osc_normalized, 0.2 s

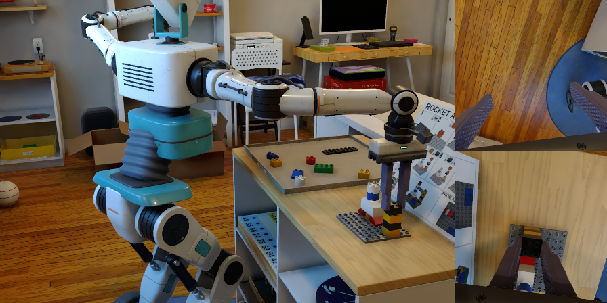R 165 -748 90, -1 0 -100, -89 45 0, 31. L 382 504 238, 0 0 -100, 0 -100 0, 128. Base. Camera -940 -1389 640, 63 71 -32, 74 -67 -3

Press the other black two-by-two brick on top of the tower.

[0.000, 0.000, -0.038, 0.000, 0.000, 0.000, 1.00, 0.000, 0.000, 0.000, 0.000, 0.000, 0.000, -1.00, 0.000, 0.000, 0.000]
